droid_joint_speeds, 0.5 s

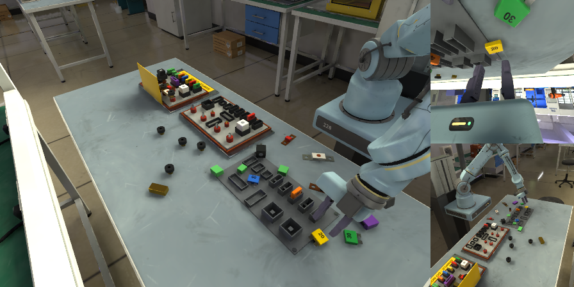R joints -55 43 -33 117 9 6 25, 539 212 54, 47 -11 -88, 7 99 -9, 32. Torso joints 491. Base. Camera 871 320 533, -41 -64 -65, -81 58 -6

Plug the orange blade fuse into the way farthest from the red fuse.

[0.81, -0.26, 0.53, -0.01, -0.08, 0.69, -0.86, 0.74, 0.000, 0.000, 0.000, 0.000]
